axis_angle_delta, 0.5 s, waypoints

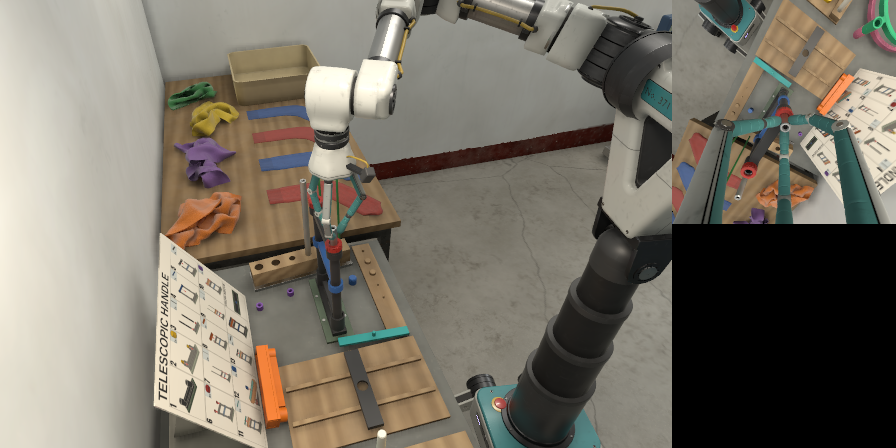R 557 -107 332, 0 0 -100, 98 21 0, 11, tips 0 -11 199, 11 7 199, -10 7 199. Base. Camera 610 594 951, -6 -76 -65, -100 10 -2

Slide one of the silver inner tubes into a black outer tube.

position: 0.0 0.0 -1.2; rotation: 0.42 -0.90 -0.13 0.2; gripper: 1.6; thumb: 0.0 -0.3 0.0; index: 0.1 0.1 0.0; middle: -0.3 0.1 0.1
base: 0.0 0.0 0.0
